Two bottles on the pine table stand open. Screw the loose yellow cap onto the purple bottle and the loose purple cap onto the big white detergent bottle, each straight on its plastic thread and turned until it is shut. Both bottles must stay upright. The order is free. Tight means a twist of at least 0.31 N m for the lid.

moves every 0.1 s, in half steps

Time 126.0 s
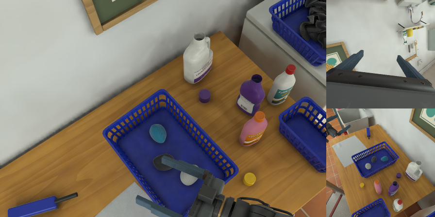C563 R478703304410507543458462418128e626647233

R500500500500500500460
R508506510497502498460
R518518525493506496460
R534532544483516494500
R545546561467524496500
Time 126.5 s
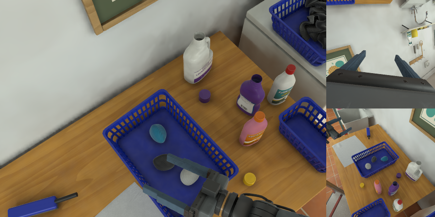C563 R481706309413512547453458422111e626647233

R557554568450534502463
R565560570435542509500
R564560563427544516500
R564558556424544521500
R561556549424542524500
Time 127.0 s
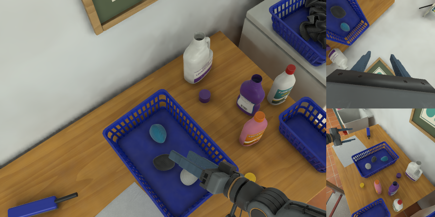C563 R499722326430539560442420485074e627647231

R563554543426542529500
R564556542430540530500
R566556538435538528500
R571560537439532526500
R582570534445524520500
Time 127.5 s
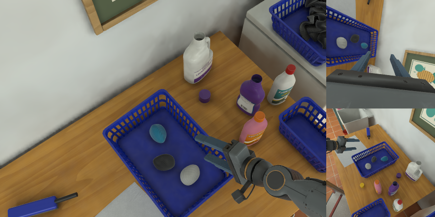C563 R516736336437557552470420551074e626647230

R592574533450518516500
R597576525450514512500
R600574517452510510500
R603574507452504506500
R602570499451500503500
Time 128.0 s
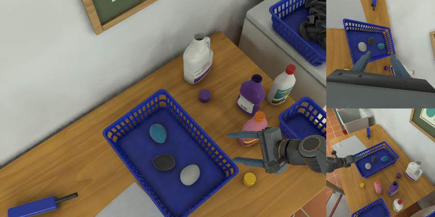C563 R542756340434569529482448583074e621647236

R601568492449500503500
R597564487449500503500
R585554484452500506500
R567542483456502506500
R549530486465504507500
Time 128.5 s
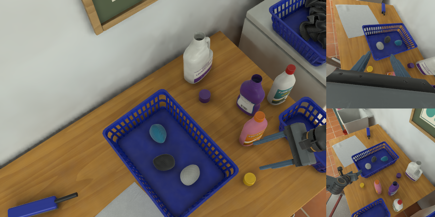C563 R564769337429571500486486598074e619649256

R534520490475504506500
R523514493481504505500
R515508495486504503500
R509506496491502504500
R507504497
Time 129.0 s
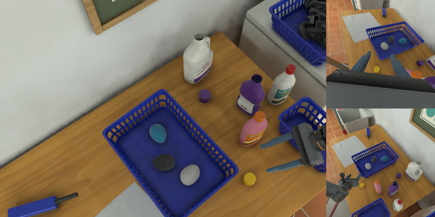C563 R569772335426567492489499599074e621651264

R503502499497500501500
hold
hold
hold
R500502500
R502508501e500506500
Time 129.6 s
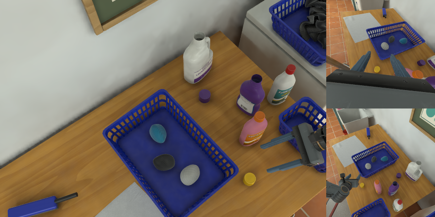C563 R569772335426567492489500599074e621651265

R501518503e502518501
R501528503e502528501
R499538502e502536501
R500548500e501542506
R500556500e503544511
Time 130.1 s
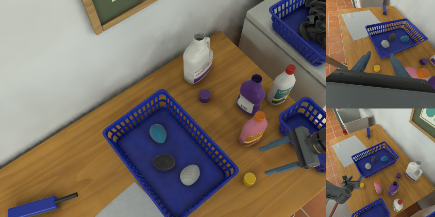C563 R569782336426567492489500599074e621659266

R500552500e502542508
R500544500e501540503
R500540500e502540501
R500542500e502540501
R500544500e502540501
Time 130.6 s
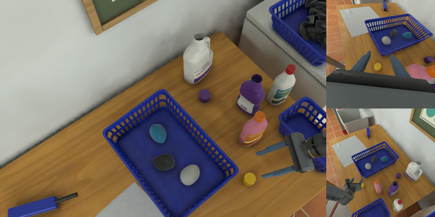C563 R569794336426567492489500599074e622670267

R500544500e502540501
R500542500e503540499
R500542500e503540499
R500542500e502540501
R500542500e502540501
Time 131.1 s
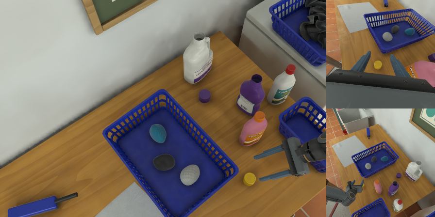C563 R569805336426567492489500599074e622681268

R500542500e502540501
R500542500e502540501
R500542500e503540499
R501544498e502542501
R501544498e503542499
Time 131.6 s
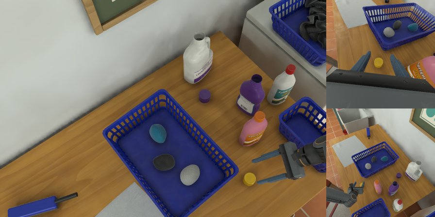C563 R569817335426567492489500599074e623692269

R499536497e503540492
R499524497e501534487
R499514497e501518491
hold
hold
hold
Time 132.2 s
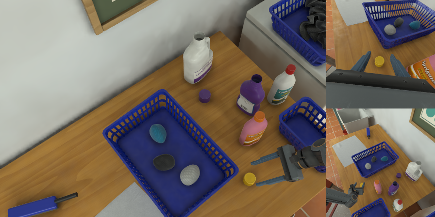C563 R569822335426567492489500599074e623699267

hold
R497520501
R492540502
R489558503500502500500
R487564502
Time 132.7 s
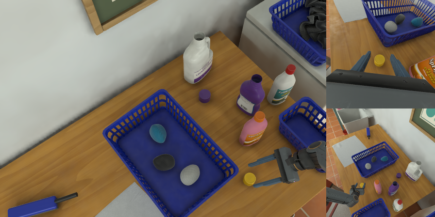C563 R567831335426567493490500599074e622700274

R486564501
R486556501500500500500
R488546500
R491536499500500500460
R494520499500500500460
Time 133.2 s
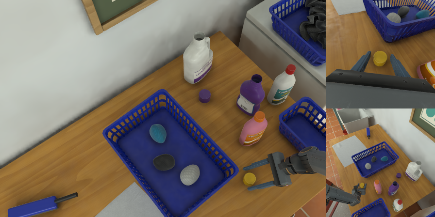C563 R564843335426567492490500599074e621704287

R497506501500500500460
hold
hold
R500500500500500500460
R500500500500500500490
R500500500500500500490
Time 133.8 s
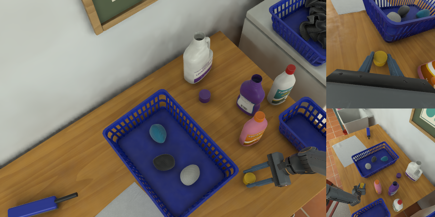C563 R564844335426567492490500599049e620705288

R500496500500500500490
R504480500
R508458503
R509434508
R512414515
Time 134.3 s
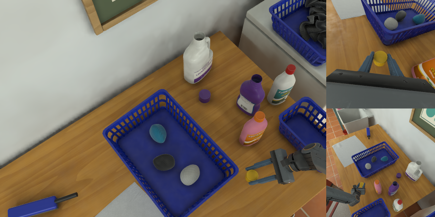C563 R565836336426567493490500599049e621702280

R516398524
R518388532
R517386541
R515388544
R513390551
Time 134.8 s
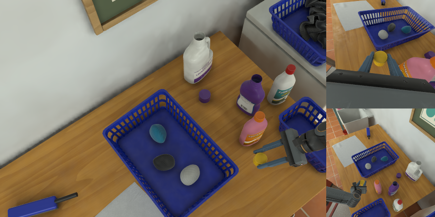C563 R570804346426567493490500599049e623698264

R510390556
R504392561
R498396564
R493404573
R491414584500502500500
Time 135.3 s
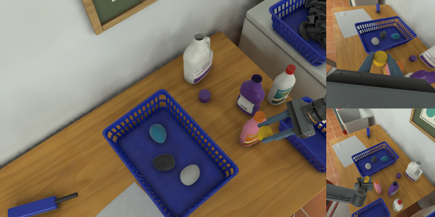C563 R570777364426567492490500599049e623699267

R491430598502504501500
R496446610501504503500
R502464619501504503500
R507478622501506503500
R510494624501506503500
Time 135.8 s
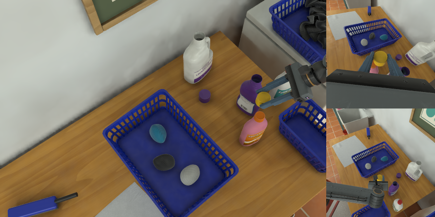C563 R570766390426567494493500600049e623705289

R513506623502506501500
R513514616
R511518603502504501500
R509522585
R506520563
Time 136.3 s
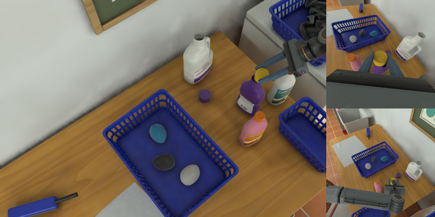C563 R574769419426567497496500600049e624720315

R504514543
R503508525
hold
hold
R500500500
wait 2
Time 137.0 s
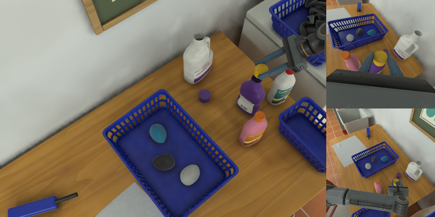C563 R574771424426567497496500600049e625725320

hold
hold
R498504499499500509500
R499510497498500518500
R499516497498500527500
R500518496500500531500
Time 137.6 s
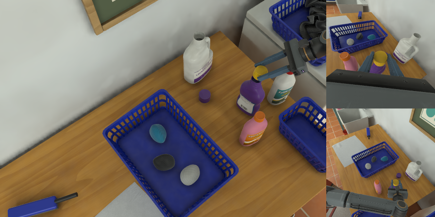C563 R574773424417556497496500600049e627725321

R503518499500500526500
R503514499499500516500
R500512500
R498510499
R496508500
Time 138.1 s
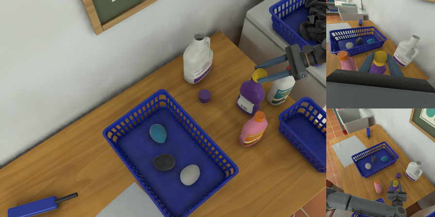C563 R574777423412547497496500600049e629726322

R494506499499500497500
R493504500500500488500
R491504499502500482500
R493506500501500475500
R493508500502500473500
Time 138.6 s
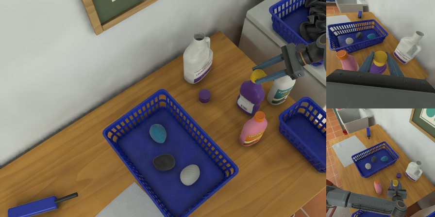C563 R572778423420559497496500600049e626725321

R497510501502500478500
R500510500501502484500
R500512500
R500512500
hold
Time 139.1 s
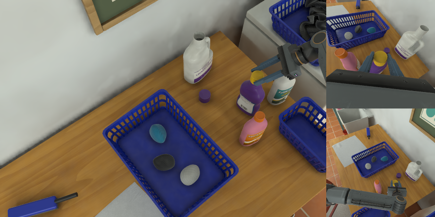C563 R572781423426567498497500600049e624724320

hold
hold
R502510501500498500500
R503522499
R502534501
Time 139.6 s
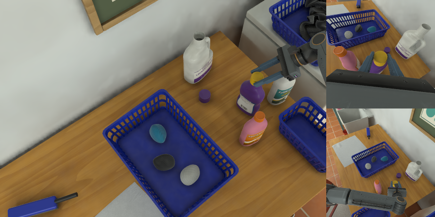C563 R573784423426567497496500600049e624725320

R502532501501502498500
R501524503501516498500
R500524504500534500500
R499524506501554498500
R499524509499568497500
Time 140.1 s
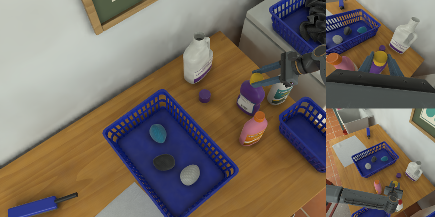C563 R573786424426566514518499598049e624717311

R501524510498574496500
R502524508497576498500
R505524508498578499500
R504526505497574498500
R504526505497560498500
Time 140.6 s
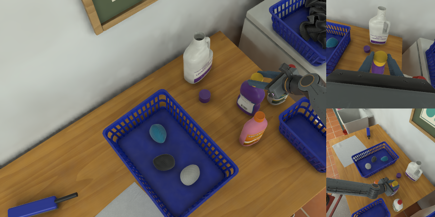C563 R574786426454566560579499562049e619704286

R502526504497546498500
R503526502496538500500
R503526502496534500500
R502526501496532500500
R502526501496530500500
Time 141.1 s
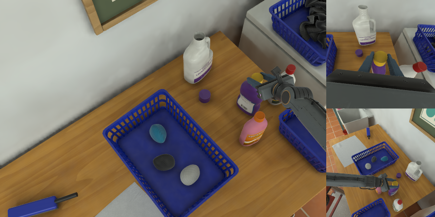C563 R575786426476566571594499533049e616702280

R502526501496528500500
R502526501496528500500
R503526499496528500500
R503526499496530500500
R504526500496536500500
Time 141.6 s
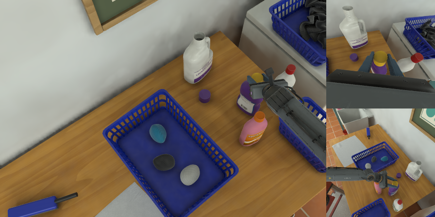C563 R575786427494566575600499508049e613702280

R504526500497542501500
R504526500496546502500
R507526500496556502500
R507524500496568502500
R508524498496576502500
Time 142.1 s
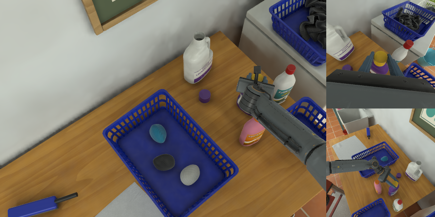C563 R577786426526566571594499466049e604706287

R507524497498578503500
R507524497498578503500
R506524494498576503500
R503524495498564503500
R503524495498550503511
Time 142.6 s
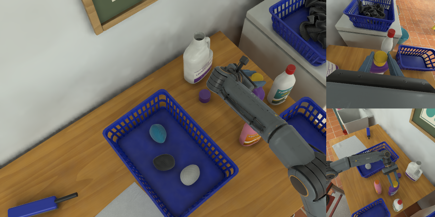C563 R579786425566566537550499413049e587723308

R501514498500530504500
R500504500498512503516
R500500500
hold
hold
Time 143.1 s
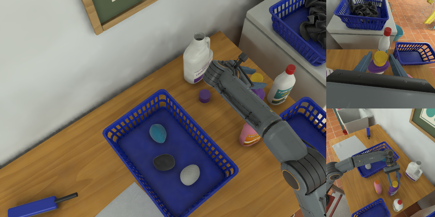C563 R579786425568567530542499409065e584728313

hold
R499498502502486501500
R498498503502466501500
R497496505500444500500
R496500507500426500500
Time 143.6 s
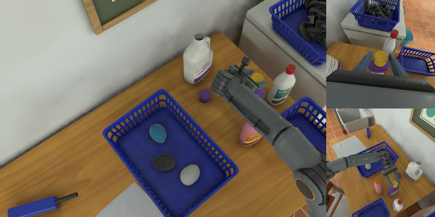C563 R578786426556567549566499425065e590719305

R494498506500418500500
R492498505499416502500
R490500505499416502500
R492500502499420502500
R492500502499434502500
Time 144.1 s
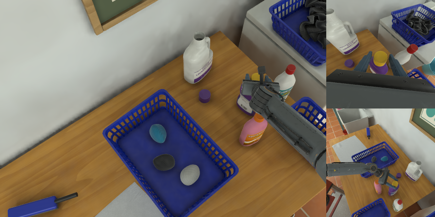C563 R576786427513567573599499483065e608704283

R493498503500454500500
R494498501500466500500
R496502500500468500500
R497500501499468502500
R496500500500470500500
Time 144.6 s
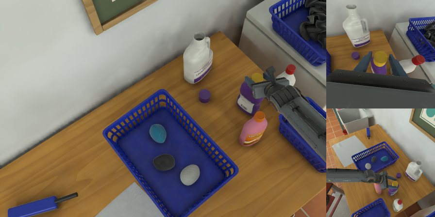C563 R575786427485567573598500520065e614702280

R496500500500470500500
R495500497500470500500
R497500501500470500500
R494500499500470500500
R494500499500470500500
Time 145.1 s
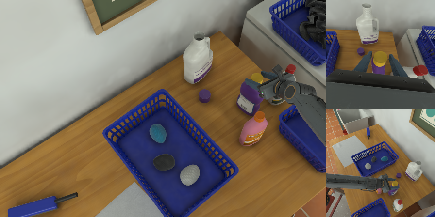C563 R574786427469567567590499543065e617702281

R495498497500464500500
R495498497500448500500
R493500496500436500500
R493498496502426501500
R494500491502420501500
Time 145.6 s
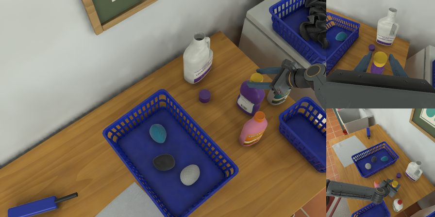C563 R573786426441567545560499580065e621707293

R498500492500430500500
R498502492500446500500
R499500494499468502500
hold
R500500500500498500500
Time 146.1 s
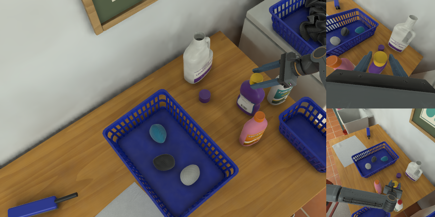C563 R572786424428567518523500597065e623715309

hold
R500500500500500500460
R500500500500500500460
R500500500500500500460
hold
R500498500500500500460
R500498500500502500490
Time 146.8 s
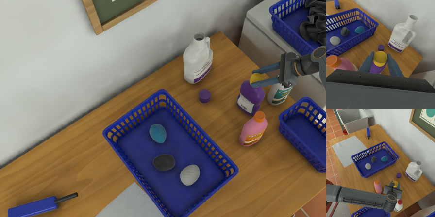C563 R572786424428567517523500597048e623715309

R500500500500502500490
R500510500500500500490
R500520500500502500500
R501524503500514500500
R501524506498532499500
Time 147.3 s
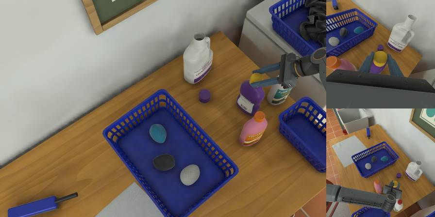C563 R572786424428566521527499596048e623714307

R500524507498554499500
R502524508498570499500
R505526508497576498500
R505526508497576498500
R504526505497562498500
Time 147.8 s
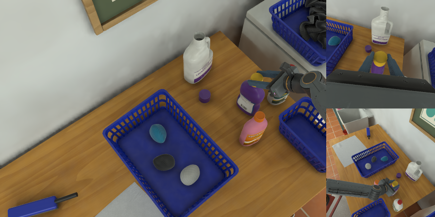C563 R574786426452566557576499565048e619704287

R502526504497544498500
R503526502496534500500
R503526502496532500500
R503526502496532500500
R503526502496530500500
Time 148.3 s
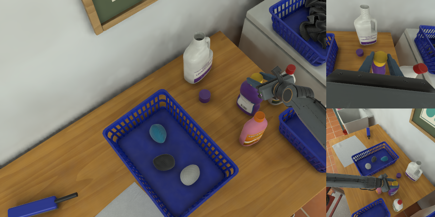C563 R575786427473566570593499536048e616702280

R503526502496528500500
R503526502496528500500
R503526502496528500500
R503526502497528501500
R504526500497532501500
